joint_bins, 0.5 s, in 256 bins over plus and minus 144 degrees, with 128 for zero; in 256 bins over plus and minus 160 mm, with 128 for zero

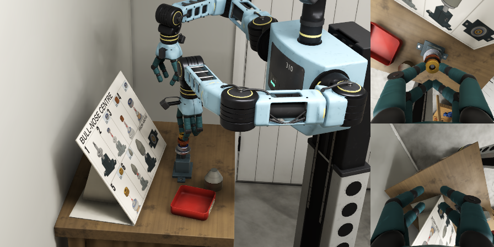R joints 77 96 -70 128 -84 95 82, 342 -377 200, 0 0 -100, -65 76 0, 29, tips 19 -23 131, 19 23 131, -19 23 131, -19 -23 131. L joints 92 -4 -95 88 -88 85 0, 360 -117 139, 0 1 -100, -3 -100 0, 19, tips 18 18 130, 19 -17 131, -19 -5 126, -19 6 127. Torso joints 752. Base. Camera 895 1344 1108, -29 -81 -52, -95 33 2

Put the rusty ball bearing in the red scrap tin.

128 128 128 128 128 128 128 70 128 128 128 128 128 128 128 128 128 128 128 128 128 125 128 123 129 127 178 9 128 128 128 128 128 128 128 128 128 128 128 128 128 128 128 128
